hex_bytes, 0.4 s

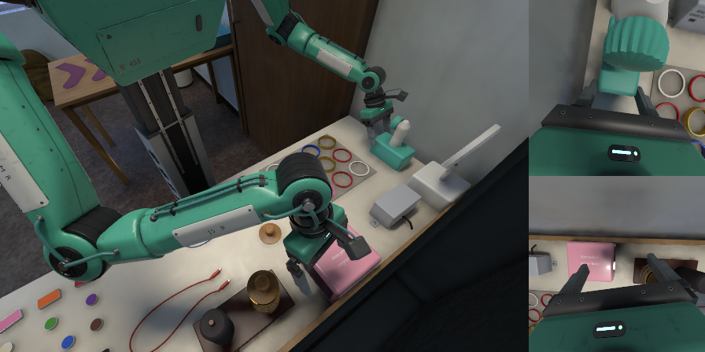R 92 475 161, 25 94 -24, -70 0 -71, 110. L 393 621 668, 28 87 -41, -83 1 -56, 68. Base. Camera 1479, -4 78 63, 100 5 0

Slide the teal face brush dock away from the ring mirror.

7FD8007FC8008008000006B47F673D800800800790800800800
